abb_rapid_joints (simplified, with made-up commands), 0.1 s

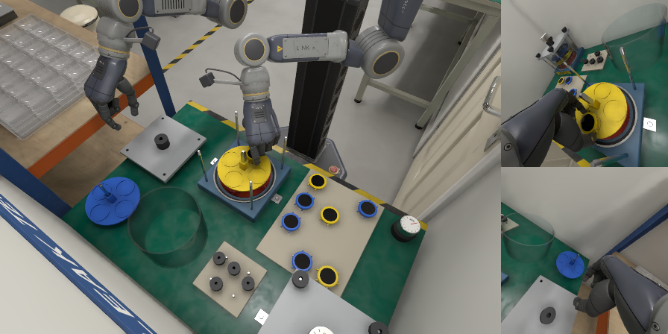R joints -5 22 12 90 4 -74 -5, 559 -205 173, 0 9 -100, 100 -1 0, 22, tips 15 21 125, 15 72 126, 6 44 74, -10 40 66, -21 40 59. L joints -21 11 -24 86 -33 -94 86, 422 59 84, 0 0 -100, -71 -70 0, 27, tips 15 -17 124, 15 -73 126, 6 -45 64, -10 -43 57, -22 -42 52. Torso joints 719. Base. Camera 783 305 691, -44 -32 -84, -56 83 -2
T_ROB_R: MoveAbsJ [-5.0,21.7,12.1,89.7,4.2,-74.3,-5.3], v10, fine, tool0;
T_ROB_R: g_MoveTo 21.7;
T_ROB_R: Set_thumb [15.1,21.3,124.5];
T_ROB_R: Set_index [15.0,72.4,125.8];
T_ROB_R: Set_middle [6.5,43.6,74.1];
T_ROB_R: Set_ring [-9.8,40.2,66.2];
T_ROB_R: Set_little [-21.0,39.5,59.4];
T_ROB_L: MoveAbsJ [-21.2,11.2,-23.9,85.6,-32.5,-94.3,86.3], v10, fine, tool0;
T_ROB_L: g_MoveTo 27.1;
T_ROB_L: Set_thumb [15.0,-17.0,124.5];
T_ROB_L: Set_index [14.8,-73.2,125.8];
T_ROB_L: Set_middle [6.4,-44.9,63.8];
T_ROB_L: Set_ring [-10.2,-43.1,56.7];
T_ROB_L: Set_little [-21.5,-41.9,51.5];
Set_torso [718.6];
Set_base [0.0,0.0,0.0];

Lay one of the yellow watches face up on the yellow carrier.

T_ROB_R: g_MoveTo 21.5;
T_ROB_R: Set_thumb [15.0,21.1,124.6];
T_ROB_R: Set_index [14.8,72.9,125.7];
T_ROB_R: Set_middle [6.3,43.7,74.0];
T_ROB_R: Set_ring [-9.9,40.2,66.0];
T_ROB_R: Set_little [-21.2,39.5,59.5];
T_ROB_L: g_MoveTo 29.3;
T_ROB_L: Set_thumb [15.0,-15.0,124.5];
T_ROB_L: Set_index [15.8,-75.2,125.8];
T_ROB_L: Set_middle [6.4,-44.9,63.9];
T_ROB_L: Set_ring [-10.7,-42.6,56.0];
T_ROB_L: Set_little [-21.0,-41.9,51.8];
